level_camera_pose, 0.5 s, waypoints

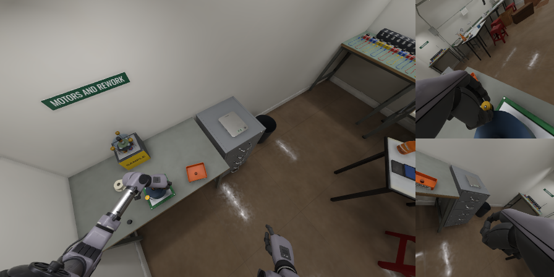R 261 773 -77, 0 100 -1, 31 0 95, 0, tips 32 78 94, 26 110 121, 5 41 64, -11 37 59, -27 36 54. L -263 915 184, -1 100 1, -99 -1 -15, 17, tips 15 -31 124, 22 -62 125, 5 -63 125, -12 -43 56, -28 -40 51. Base. Camera 1018, 0 87 50, 100 0 0
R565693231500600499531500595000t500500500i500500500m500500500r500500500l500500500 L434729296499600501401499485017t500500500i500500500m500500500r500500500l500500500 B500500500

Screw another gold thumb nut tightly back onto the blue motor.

L434728297499600500440499580002t500484495i499509497m500509496
